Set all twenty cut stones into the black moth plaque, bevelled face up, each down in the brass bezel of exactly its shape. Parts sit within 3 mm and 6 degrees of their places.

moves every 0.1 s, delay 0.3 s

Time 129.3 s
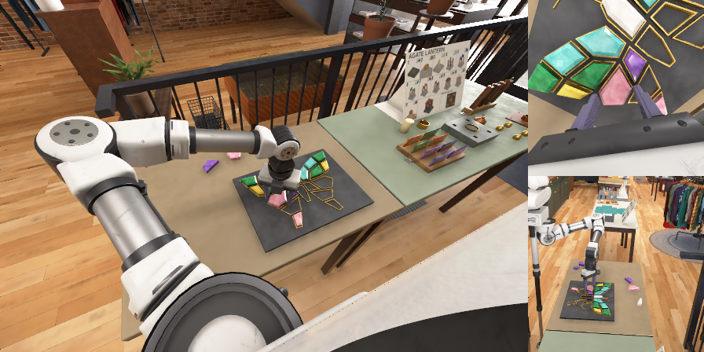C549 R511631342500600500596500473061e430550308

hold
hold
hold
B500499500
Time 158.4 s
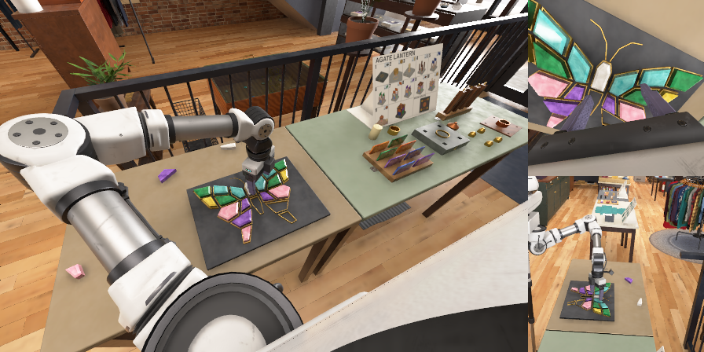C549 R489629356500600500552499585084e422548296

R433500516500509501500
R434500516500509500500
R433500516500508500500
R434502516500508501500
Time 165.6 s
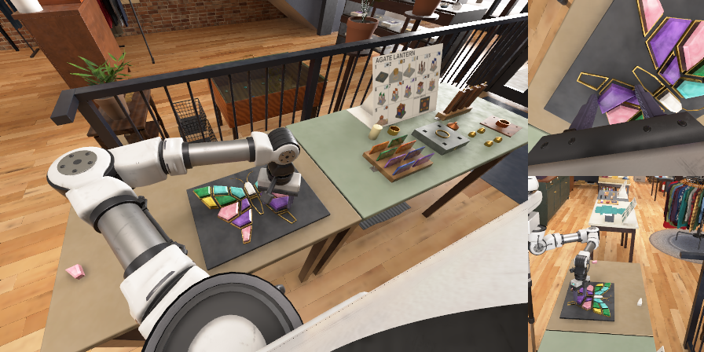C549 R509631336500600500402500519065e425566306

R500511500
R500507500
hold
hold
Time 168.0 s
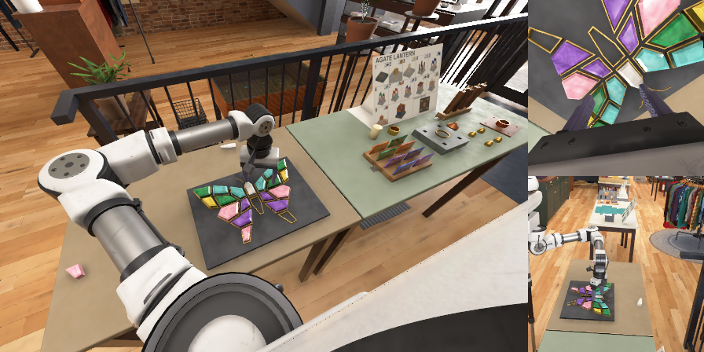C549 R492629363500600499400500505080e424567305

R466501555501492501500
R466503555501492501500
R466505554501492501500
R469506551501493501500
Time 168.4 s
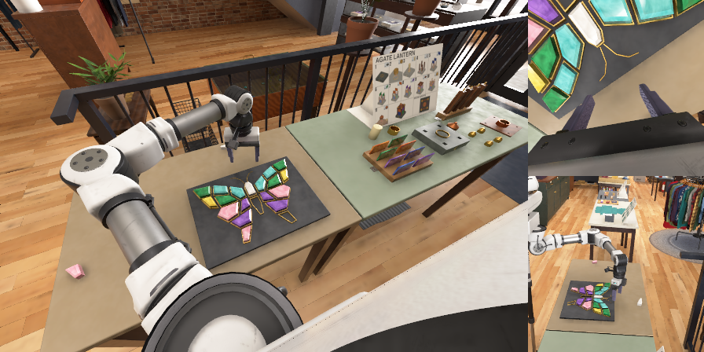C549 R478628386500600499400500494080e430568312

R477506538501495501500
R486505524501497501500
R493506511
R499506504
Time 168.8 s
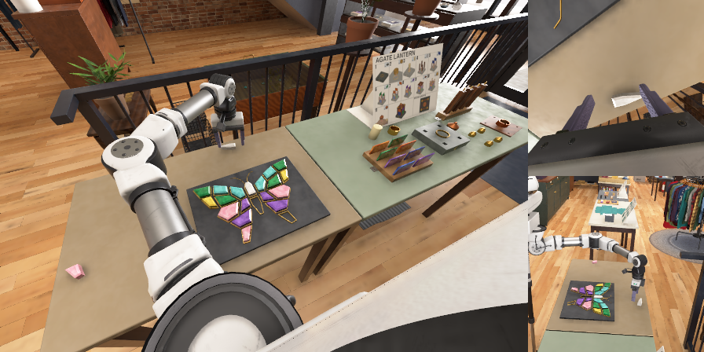C549 R464630408500600499401500483080e442571322

R500504501501500500500
hold
hold
hold
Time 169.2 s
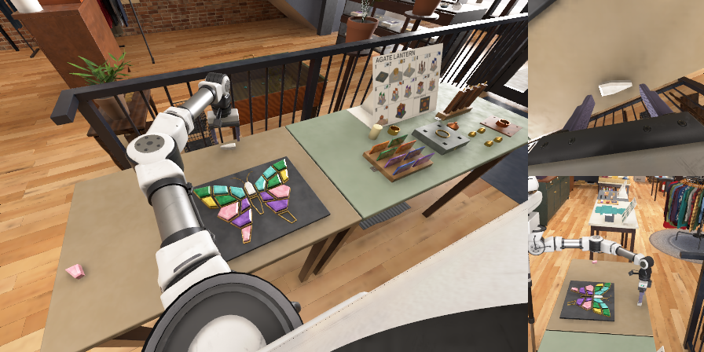C549 R461632412500600500402500481080e444572324

R500507498
R500513496
R500515497
R500511499
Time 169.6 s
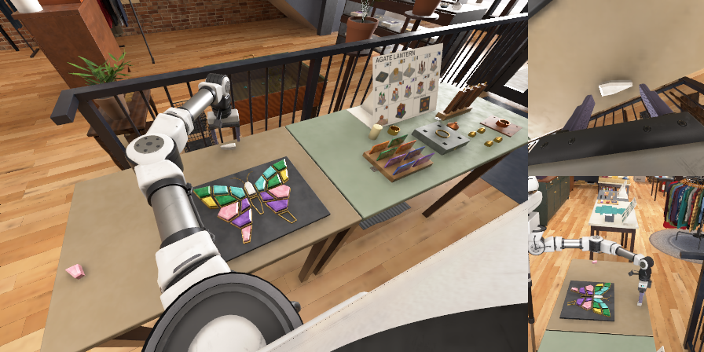C549 R461633412500600500402500481080e444572323

R500506500
R500502500
hold
R500500500500499500469
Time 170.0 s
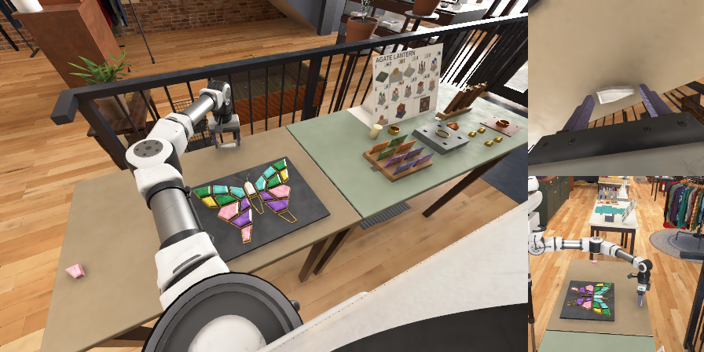C549 R461638411500600500402500481080e443575323

hold
R500500500500500500500
hold
hold
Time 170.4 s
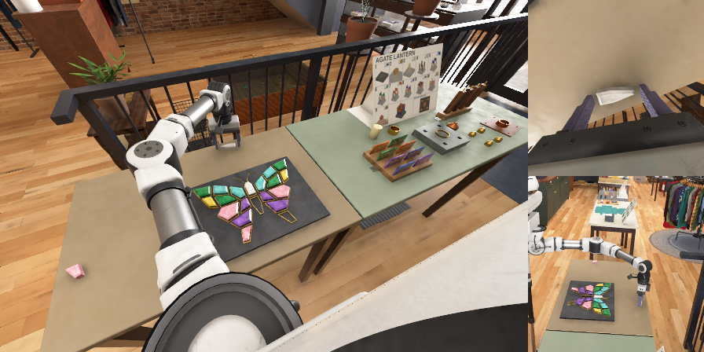C549 R461638411500600500402500480080e443575323

hold
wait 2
R500491500
R501483499500499500500
R503478493500495500500
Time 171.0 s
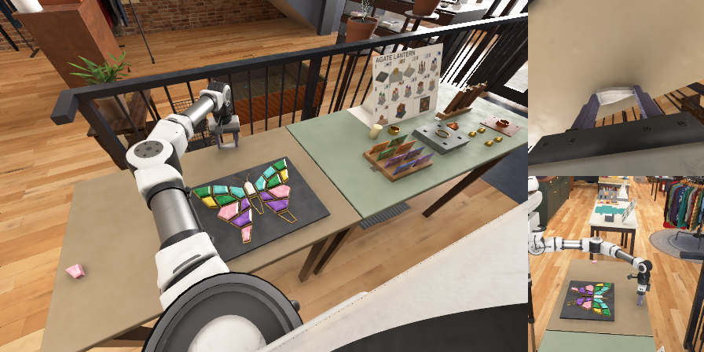C549 R461638411500600500402500481061e443575323

R507479484500489500500
R513483470500479500500
R519489457499470500500
R522495450499465499500
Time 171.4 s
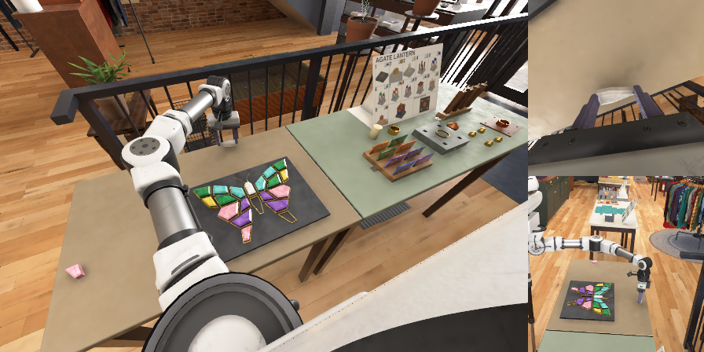C549 R462632409500600500403500476061e440570320

R523498448499463499500
R524500447499462499500
R524500446499462499500
R524499446499463499500e483494478
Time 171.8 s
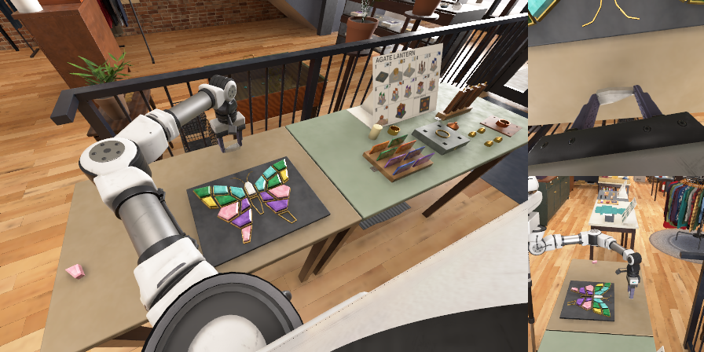C549 R470627391499600500423500436061e428566309

R524499447499463500500e486495481
R524500447499462500500
R524501447500462500500
R524501448500463500500
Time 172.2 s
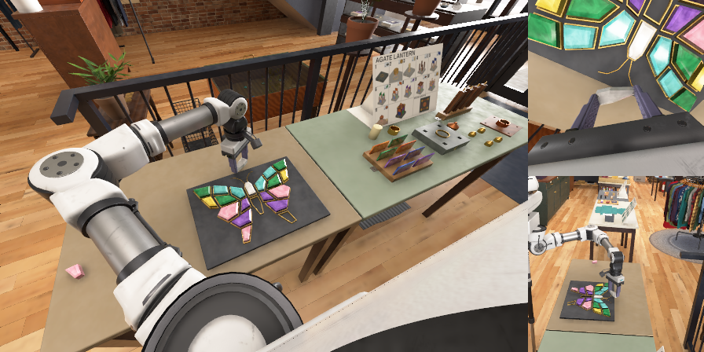C549 R480627368500600500468500405061e420563300

R522502452499466499500
R516502464499474499500
R510502478499483499500
R505505490
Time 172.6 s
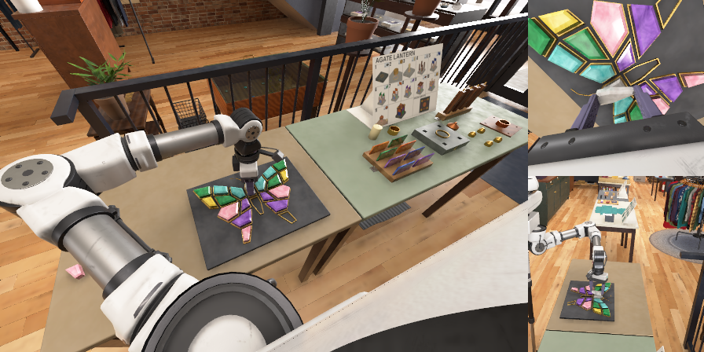C549 R490628346499600501522501402061e417559294

R502508497500498500500
R501507500
R500504500
R500502500
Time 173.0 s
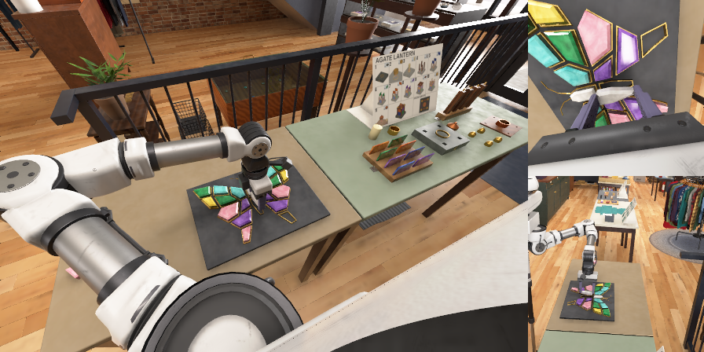C549 R494630338500600500542500409061e417559293

hold
hold
hold
R500504500500499500500
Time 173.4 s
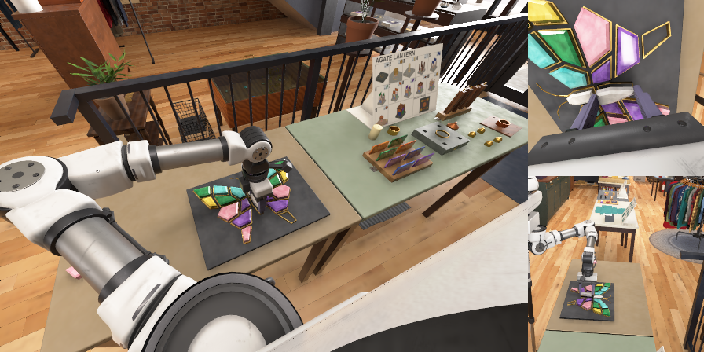C549 R494632338500600500542500409061e417559294

R500509500
R501512500500499500500
R501511500
R500506499
hold
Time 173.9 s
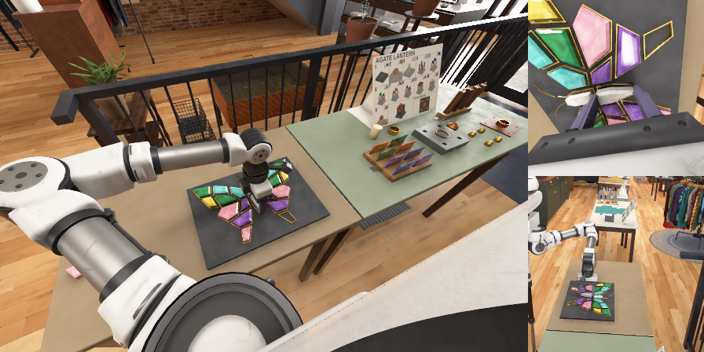C549 R494634338500600500543500410061e417561294

hold
R500502500500500500510
R501502500500500500504
hold
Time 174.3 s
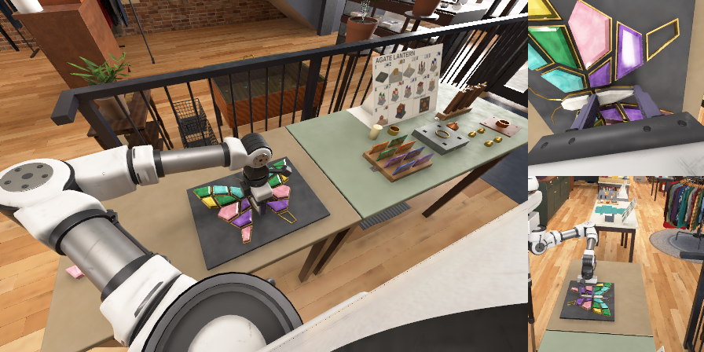C549 R494636338500600500543500410061e417561294

hold
R499501501
hold
hold
hold
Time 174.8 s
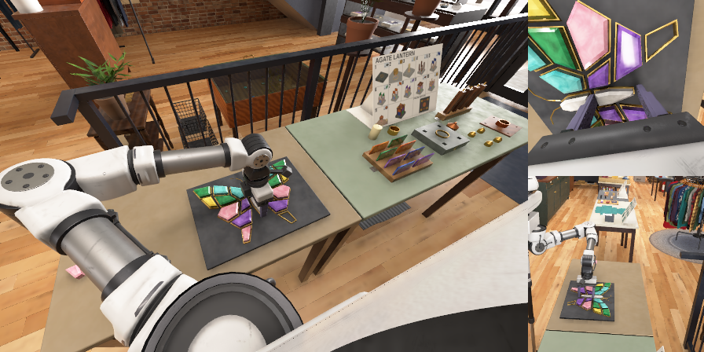C549 R494636338500600500543500410065e417561295

hold
R500490500
R499482500
R492484497500502500500
R483492493500504500477
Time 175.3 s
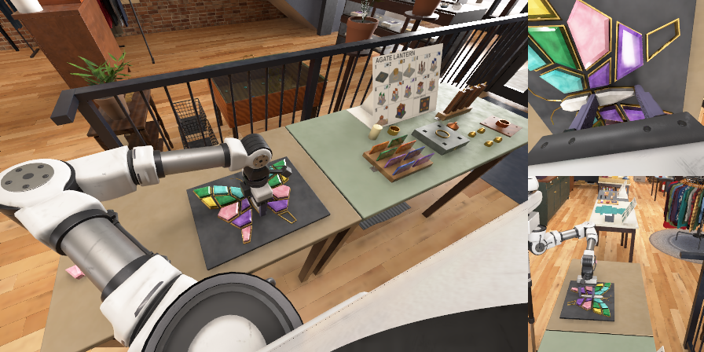C549 R494636337500600500543500410065e417561294

R466494487500507500500
R452493481500510500500
R444495477499512500500
R441499476499512500500e481506432
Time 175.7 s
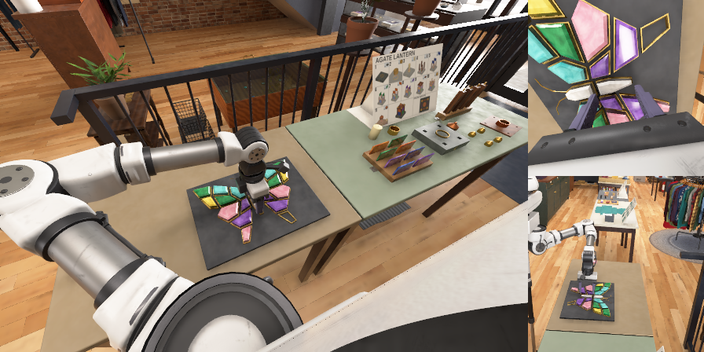C549 R489630335500600500539500408065e412558285

R441500476500512500500e487508431
R441500476500513500500
R440500476500513500500
R440501476500513500500
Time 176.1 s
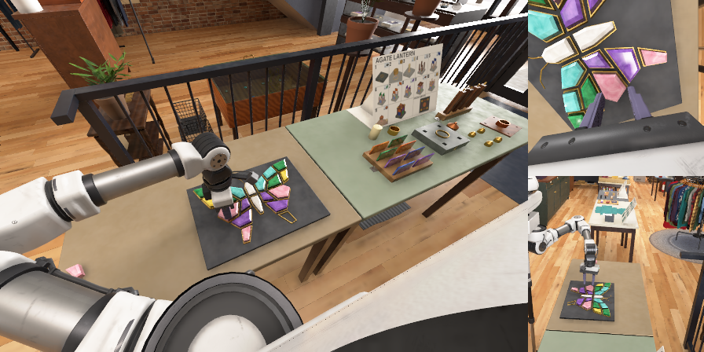C549 R465629326501600500523500403042e404560256

R441501477500513501500
R441500477500513501500
R441500476500513501500
R441500476500513500500
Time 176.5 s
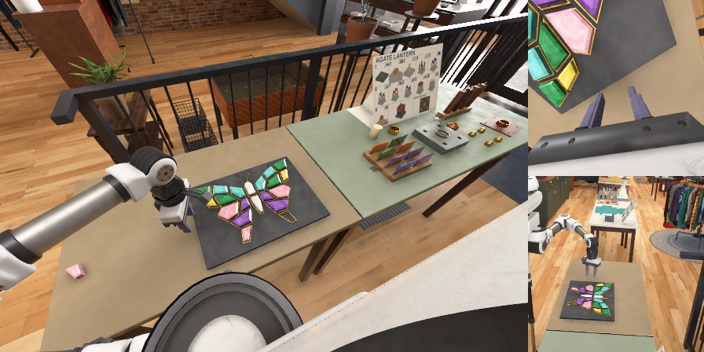C549 R440629315501600500504500400042e405562230

R441500476499513500500
R441501476499513501500
R441501476500513501500
R441502476500512501500
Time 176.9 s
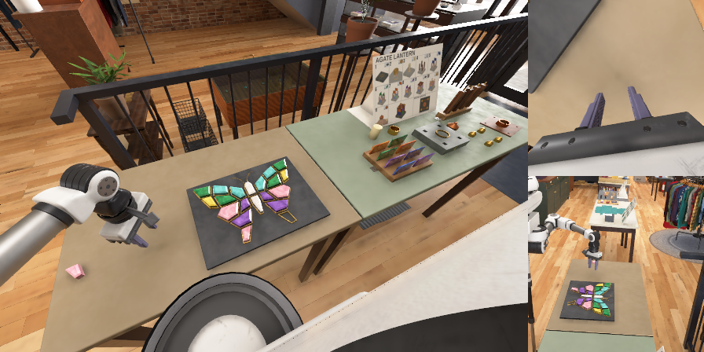C549 R414628305501600500485500401042e410564214

R442504477500512501500
R446506479500512501500
R460506484500509501500
R475505490500506501500
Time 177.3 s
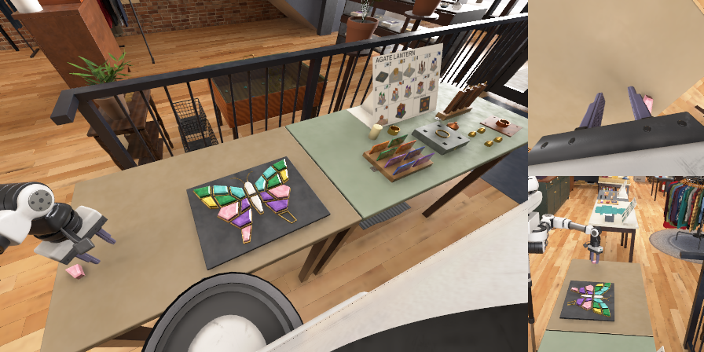C549 R389629294500600500467500406042e412566207

R488505496
R496506500
R500504501
hold
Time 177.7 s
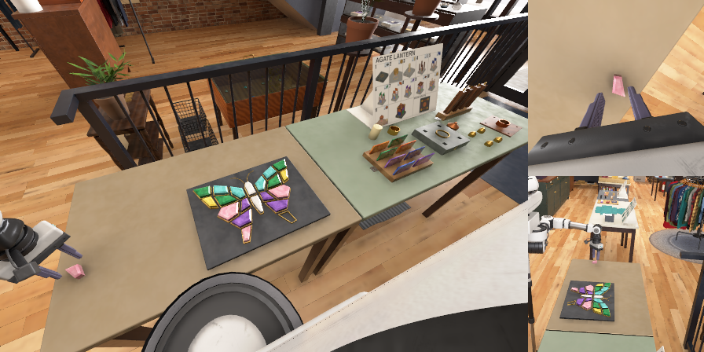C549 R374631288500600500456500410042e412568207

hold
R502505501500501500500
R504511501500502500500
R504513501
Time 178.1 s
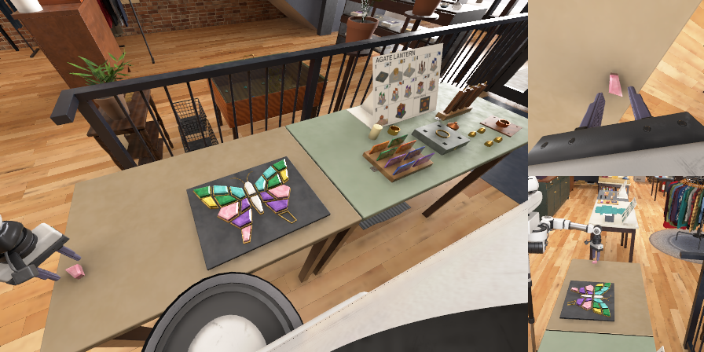C549 R374633288500600500456500410042e412568207

R502511500
R500506500
hold
hold
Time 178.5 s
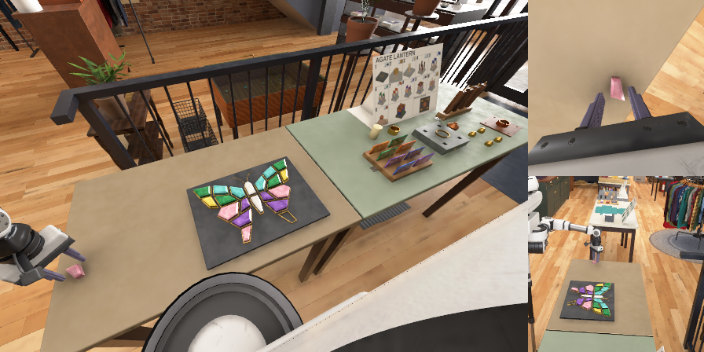C549 R375637289500600500454500411042e412570207

R500500500500500500469
hold
hold
hold
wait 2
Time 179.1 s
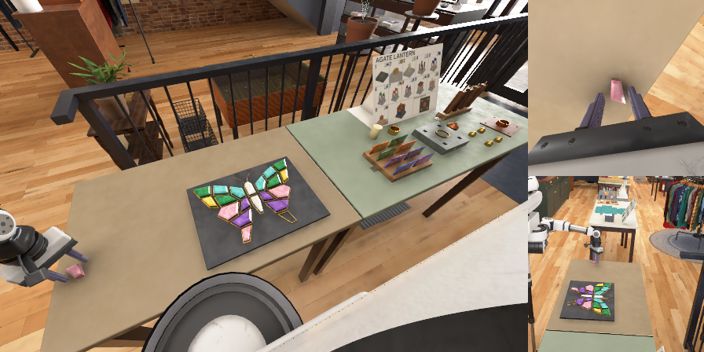C549 R375638289500600500455500411042e412571207

hold
hold
R500492500e500500500
R501483500
R508479502
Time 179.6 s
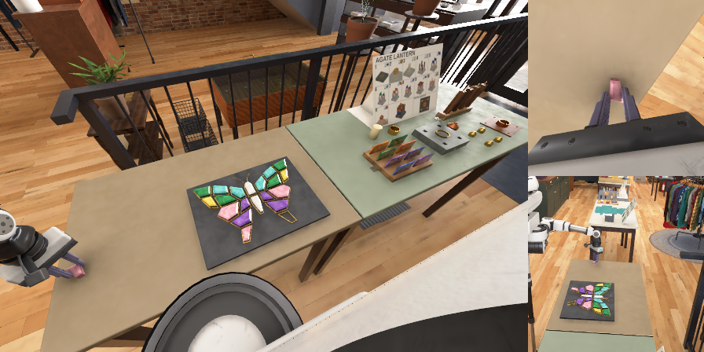C549 R375638289500600500455500411022e412571207

R518479506
R536484512500501499500
R551489516500502499500
R560495518500503500500
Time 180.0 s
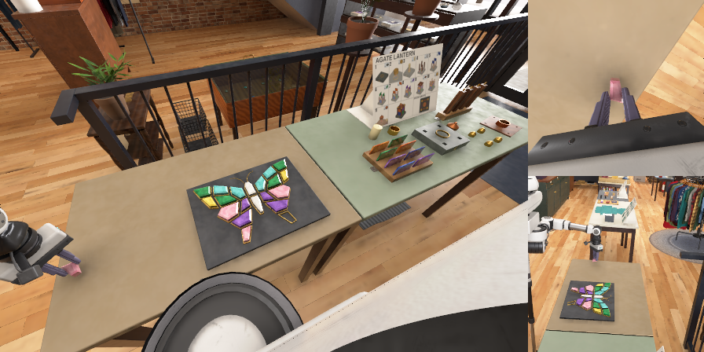C549 R377631289500600500455500411022e413568206

R563498519
R564500519500502499500
R564500519500502499500
R564500519500502499500
